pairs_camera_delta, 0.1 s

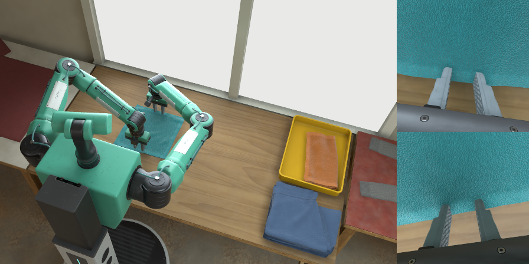R -205 -113 2248, -3 60 80, -94 -30 19, 32. L -290 73 2106, -4 59 81, 93 31 -18, 30. Base. Camera 1780, 3 -59 -81

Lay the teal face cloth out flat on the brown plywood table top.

R: position x=+0 y=+3 z=+4 rotation rx=+0.1 ry=+0.0 rz=+0.0 | L: position x=+0 y=+3 z=+4 rotation rx=+0.0 ry=+0.1 rz=-0.1 | base forward=+0 left=+0 turn_left=+0.0
